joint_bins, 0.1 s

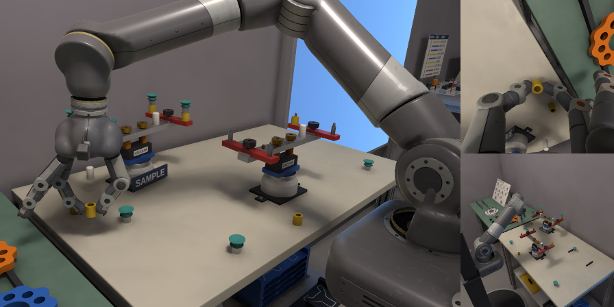R joints 8 50 65 91 -70 81 -11, 554 343 75, 3 4 -100, 58 81 5, 14, tips 0 -20 175, 30 106 171, 0 18 177, -30 106 172. Torso joints 679. Base. Camera -74 634 428, 64 -68 -34, -71 -70 6

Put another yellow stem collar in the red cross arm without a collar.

130 122 131 124 131 136 120 0 128 128 128 128 127 129 128 128 128 128 128 128 127 128 128 128
